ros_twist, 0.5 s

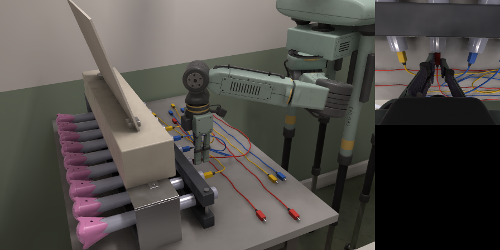R 743 63 65, -2 0 -100, -18 -98 0, 12. Base. Camera 1236 771 600, -48 -75 -45, -83 56 -4

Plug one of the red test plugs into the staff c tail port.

twist: {linear: {x: 0.012, y: -0.002, z: 0.000}, angular: {x: 0.00, y: 0.01, z: 0.00}}
gripper: {position: 0.000}
cmd_vel: {linear: {x: 0.000, y: 0.000}, angular: {z: 0.000}}
